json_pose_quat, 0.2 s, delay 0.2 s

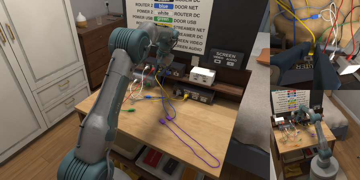R 722 17 136, 14 29 -95, 13 94 31, 14. Base. Camera -169 -275 645, 74 37 -56, 41 -91 -5
{"arm": {"position": [0.722, 0.017, 0.136], "rotation": [0.060, 0.075, 0.984, 0.151], "gripper": 0.014}, "base": [0.000, 0.000, 0.000]}

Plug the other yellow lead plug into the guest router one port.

{"arm": {"position": [0.724, 0.017, 0.134], "rotation": [0.061, 0.076, 0.984, 0.151], "gripper": 0.007}}
